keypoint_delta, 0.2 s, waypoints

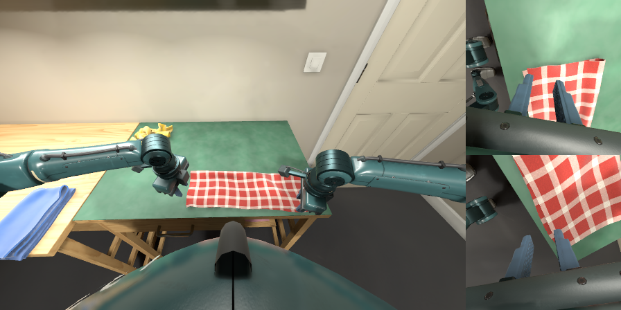R 212 456 243, 2 99 15, 25 -15 96, 30. L -174 458 297, 1 99 14, 27 -14 95, 30. Base. Head 0 45. Camera 1319, 0 71 71, 100 0 0

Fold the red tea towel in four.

R463495507494500494506503491 L496495522508504489496500493 B500500500 E500500
